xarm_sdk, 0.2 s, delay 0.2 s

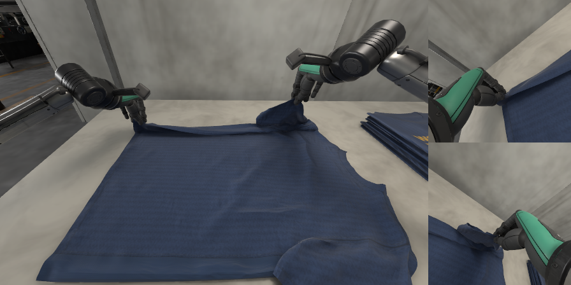R 704 -238 136, 33 -3 -94, 94 -4 33, 0, tips 15 40 125, 22 50 126, 4 48 126, -12 47 122, -27 49 109. L 712 230 62, 26 0 -97, -97 2 -26, 0, tips 13 -42 125, 22 -51 126, 1 -50 126, -12 -47 122, -27 -49 110. Base. Head 0 18. Camera 245 0 332, 79 0 -61, 0 -100 0
right.set_servo_cartesian([703.8, -237.7, 136.1, 160.9, 0.6, 87.2])
right.set_gripper_position(0)
right.move_thumb(15.1, 39.9, 124.8)
right.move_index(21.7, 50.4, 125.7)
right.move_middle(4.4, 47.5, 125.9)
right.move_ring(-12.3, 47.1, 121.9)
right.move_little(-27.1, 49.4, 109.4)
left.set_servo_cartesian([712.4, 230.0, 61.6, -165.1, 0.2, -91.4])
left.set_gripper_position(0)
left.move_thumb(13.0, -42.4, 124.7)
left.move_index(22.0, -51.1, 125.9)
left.move_middle(1.3, -50.3, 126.1)
left.move_ring(-12.1, -46.6, 122.0)
left.move_little(-27.2, -48.6, 109.5)
base.move(0.0, 0.0, 0.0)
head.move(-0.1, 18.0)

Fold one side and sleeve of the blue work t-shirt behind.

right.set_servo_cartesian([629.5, -235.6, 127.6, 163.1, 0.3, 87.9])
right.move_thumb(20.5, 78.7, 103.3)
right.move_index(17.9, 27.7, 113.8)
right.move_middle(5.2, 37.2, 119.3)
right.move_ring(-12.2, 47.7, 121.9)
right.move_little(-27.9, 50.1, 109.4)
left.set_servo_cartesian([686.8, 229.9, 60.1, -159.0, 0.0, -91.4])
left.move_thumb(20.3, -80.5, 103.4)
left.move_index(18.2, -26.9, 113.8)
left.move_middle(5.3, -38.6, 119.1)
left.move_little(-27.1, -48.6, 109.5)
base.move(-0.2, -0.1, 0.0)
